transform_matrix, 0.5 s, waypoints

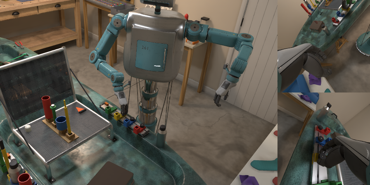R 360 -109 32, 0 1 -100, 86 52 0, 20, tips 15 29 124, 24 63 126, 6 65 126. L 364 459 247, -24 20 -95, -73 61 31, 40, tips 15 -19 124, 24 -74 125, 6 -74 126. Base. Camera 1637 217 1066, -82 -15 -55, -22 97 6
right matrix: -0.518 0.855 0.001 0.360 0.855 0.518 0.007 -0.109 0.006 0.005 -1.000 0.032; gripper: 0.020; thumb: 0.015 0.029 0.124; index: 0.024 0.063 0.126; middle: 0.006 0.065 0.126
left matrix: -0.640 -0.730 -0.239 0.364 -0.768 0.608 0.199 0.459 0.000 0.311 -0.950 0.247; gripper: 0.040; thumb: 0.015 -0.019 0.124; index: 0.024 -0.074 0.125; middle: 0.006 -0.074 0.126
base: 0.000 0.000 0.000

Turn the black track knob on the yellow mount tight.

right matrix: -0.458 0.889 0.007 0.361 0.889 0.458 0.002 -0.110 -0.001 0.008 -1.000 0.032; gripper: 0.005; thumb: 0.016 0.035 0.123; index: 0.023 0.060 0.124; middle: 0.006 0.061 0.124
left matrix: -0.640 -0.730 -0.239 0.364 -0.768 0.608 0.200 0.459 -0.001 0.312 -0.950 0.247; thumb: 0.016 -0.020 0.124; middle: 0.006 -0.073 0.125
